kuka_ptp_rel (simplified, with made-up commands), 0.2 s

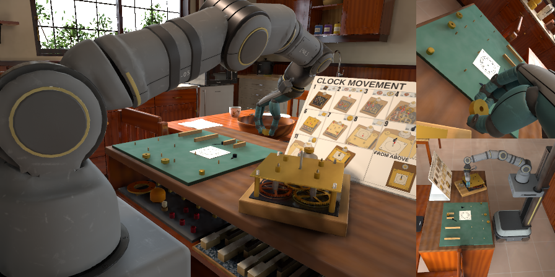R joints 11 63 32 44 9 72 -84, 607 123 140, 0 0 -100, 7 100 0, 17, tips 13 24 104, 20 54 105, 5 54 105. Torso joints 592. Base. Camera -28 -344 323, 65 71 -26, 74 -67 1

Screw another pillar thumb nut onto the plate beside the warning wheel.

PTP_REL {A1 1.62, A2 0.73, A3 -0.18, A4 0.46, A5 -0.29, A6 0.92, A7 -2.94}
GRIP(2.2)
